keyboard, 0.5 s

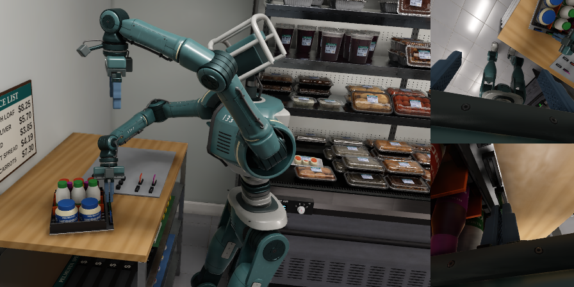R -335 795 1468, 10 91 -41, 96 1 27, 3. L -253 330 1192, 0 100 0, -28 0 96, 110. Base. Camera 850, 3 35 94, 100 -7 0

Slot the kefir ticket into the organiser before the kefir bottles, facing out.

R> z11
